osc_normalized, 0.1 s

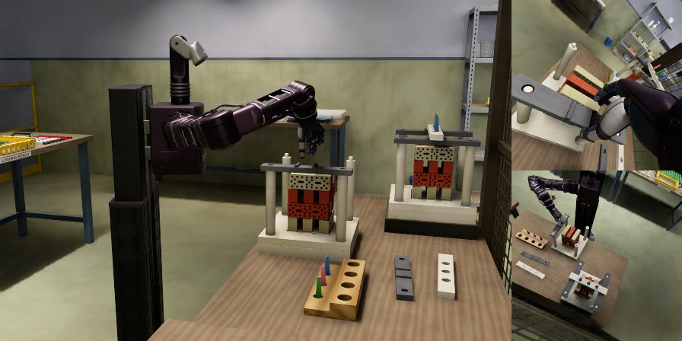R 445 -191 317, -1 1 -100, 44 90 0, 53, tips 13 7 105, 19 72 105, 5 72 105, -8 34 55, -18 32 50. Base. Camera 314 -1690 586, -1 98 -21, 100 1 0

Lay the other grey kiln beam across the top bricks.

[-0.003, -0.021, 0.012, -0.006, -0.001, -0.099, -0.31, 0.000, 0.000, 0.000, 0.000, 0.000, 0.000, 0.000, 0.000, 0.000, 0.000, 0.000, 0.000, 0.000, 0.000, 0.000, 0.000, 0.000, 0.000]
